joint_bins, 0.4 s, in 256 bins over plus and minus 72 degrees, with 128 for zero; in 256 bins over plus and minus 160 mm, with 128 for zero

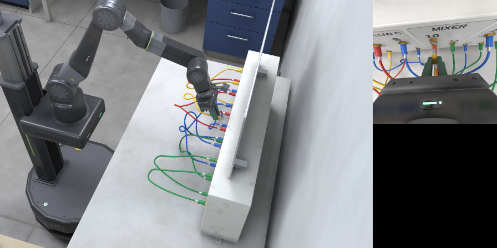R joints -10 38 73 -6 45 13, 702 27 1008, 42 0 -91, 0 -100 0, 12. Torso joints 430. Base. Camera 805 -1040 2190, -13 64 -76, 96 27 6

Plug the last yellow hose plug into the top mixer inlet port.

129 131 122 130 132 125 0 128 128 128 128
